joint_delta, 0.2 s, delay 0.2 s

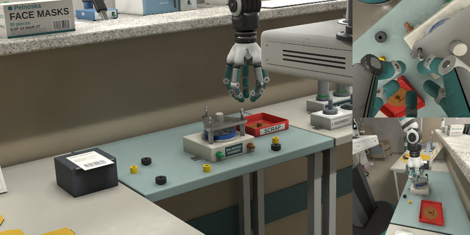R joints 8 39 114 1 27 -7, 531 -65 154, 0 1 -100, 100 -3 0, 36, tips 0 -26 146, 25 -8 146, 15 21 146, -15 21 147, -25 -8 147. Torso joints 799. Base. Camera -678 972 532, 81 -53 -26, -56 -82 -6

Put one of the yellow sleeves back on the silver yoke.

R590552488496462423501i500500500m500500500r499500500l500500500
